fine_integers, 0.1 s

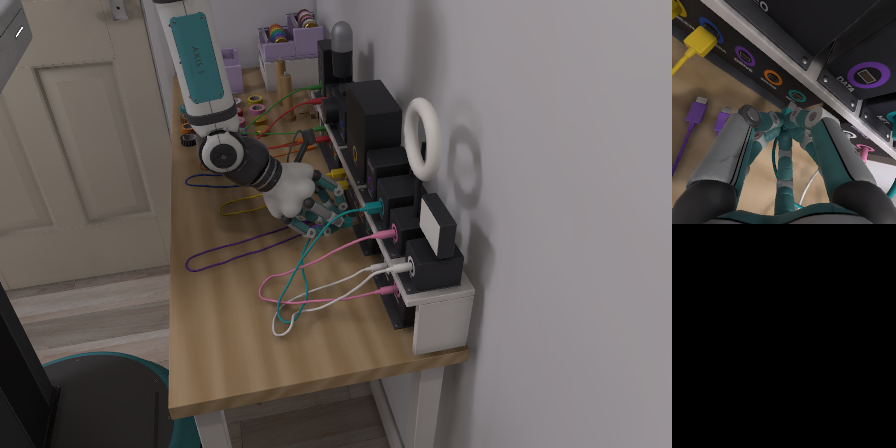R 638 -83 73, 71 2 -70, -19 -96 -22, 10, tips 0 -13 145, 11 -4 144, 7 10 144, -6 12 145, -11 -5 144. Base. Camera 470 -896 682, 16 78 -60, 98 -22 -2
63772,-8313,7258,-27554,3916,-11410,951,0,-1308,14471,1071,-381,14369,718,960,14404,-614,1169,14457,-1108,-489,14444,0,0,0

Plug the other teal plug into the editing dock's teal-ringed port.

64368,-8260,7178,-27595,3938,-11418,0,0,-1202,14431,948,-304,14309,573,803,14270,-610,769,14237,-825,-228,14284,-9,1,0
